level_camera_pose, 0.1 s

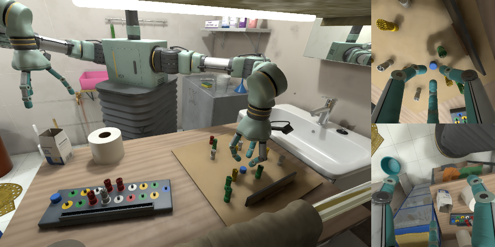R -491 211 567, 0 100 0, 92 0 -38, 142, tips 0 -82 147, 71 41 147, -71 41 147. L 203 348 416, 0 100 0, 40 0 -92, 30, tips 0 23 146, 20 -12 147, -20 -12 147. Base. Camera 413, 1 48 88, 100 -3 0
R377553392500600500592500462142t500500500i500500500m500500500 L551587354500600500540500408030t500500500i500500500m500500500 B500500500

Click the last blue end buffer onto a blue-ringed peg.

L550592354500600500540500408031m500499500
